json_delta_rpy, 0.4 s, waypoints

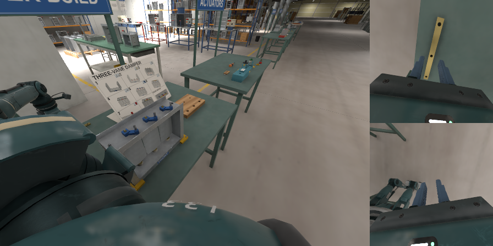R 332 -416 321, 28 10 -95, 34 -94 1, 24. L 108 815 53, 1 5 -100, -2 -100 -5, 35. Base. Head 36 42. Camera 97 49 490, 60 44 -67, 59 -81 0

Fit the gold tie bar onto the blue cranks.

{"right": {"position": {"x": 0.2, "y": 0.3, "z": -0.1}}, "left": {"position": {"x": 1.0, "y": 1.5, "z": -40.8}, "rotation": {"roll": -0.6, "pitch": 0.1, "yaw": 0.0}}, "base": {"forward": -0.1, "left": 0.0, "turn_left": 0.0}, "head": {"pan": -0.1, "tilt": 0.0}}
